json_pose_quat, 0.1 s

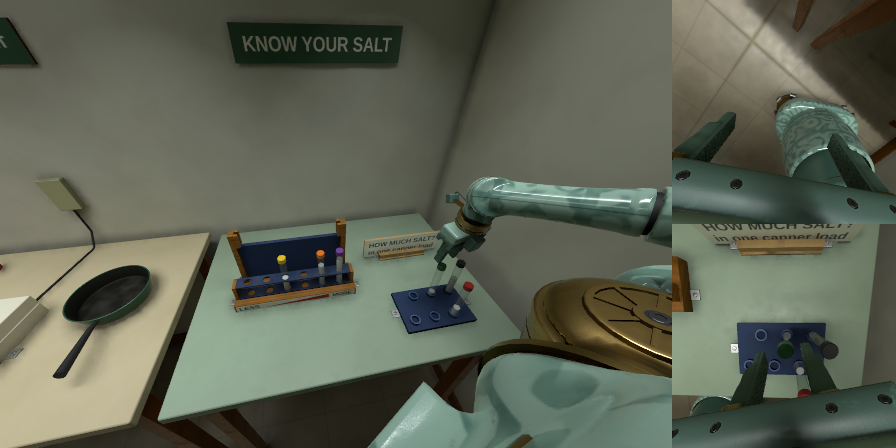R 288 -557 984, 19 -5 -98, -24 -97 0, 40. L 278 239 761, 0 0 -100, 0 -100 0, 110. Base. Head -38 37. Camera 125 -53 1417, 63 -49 -60, -61 -79 0
{"right": {"position": [0.288, -0.557, 0.984], "rotation": [0.014, 0.988, -0.122, 0.096], "gripper": 0.040}, "left": {"position": [0.278, 0.239, 0.761], "rotation": [0.000, -1.000, 0.000, 0.000], "gripper": 0.110}, "base": [0.000, 0.000, 0.000], "head": [-0.656, 0.643]}

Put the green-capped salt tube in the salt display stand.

{"right": {"position": [0.288, -0.557, 0.983]}, "head": [-0.655, 0.644]}
